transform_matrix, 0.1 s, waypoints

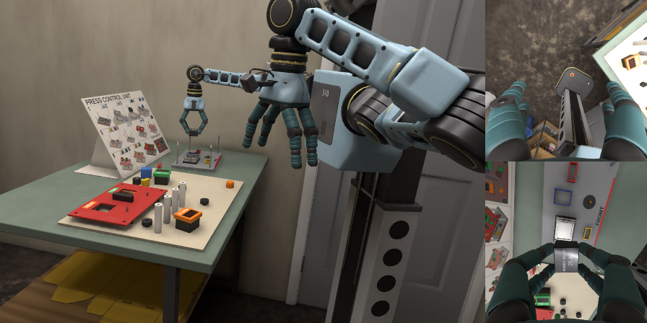R 443 -506 950, -2 2 -100, -100 5 3, 30, tips 19 -22 130, 19 24 131, -19 23 131, -19 -23 131. L 302 300 1092, 0 0 -100, 48 -88 0, 112, tips 19 66 131, 19 -66 131, -19 -66 131, -19 66 131. Base. Camera 455 878 1237, -15 -95 -28, -99 13 9
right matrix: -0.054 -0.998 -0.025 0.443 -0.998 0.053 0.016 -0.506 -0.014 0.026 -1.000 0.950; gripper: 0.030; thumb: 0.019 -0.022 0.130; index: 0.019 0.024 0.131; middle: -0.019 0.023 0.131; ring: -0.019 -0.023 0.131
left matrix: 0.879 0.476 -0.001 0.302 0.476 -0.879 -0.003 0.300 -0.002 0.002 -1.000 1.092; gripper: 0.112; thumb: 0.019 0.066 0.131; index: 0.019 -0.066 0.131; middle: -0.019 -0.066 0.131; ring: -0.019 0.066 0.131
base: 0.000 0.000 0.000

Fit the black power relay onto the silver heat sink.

right matrix: -0.131 -0.991 -0.021 0.444 -0.991 0.131 0.007 -0.519 -0.004 0.022 -1.000 0.882; gripper: 0.015; thumb: 0.019 -0.005 0.124; index: 0.019 -0.003 0.120; middle: -0.019 -0.004 0.120; ring: -0.019 0.003 0.120
left matrix: 0.879 0.476 -0.001 0.301 0.476 -0.879 -0.003 0.300 -0.002 0.002 -1.000 1.091
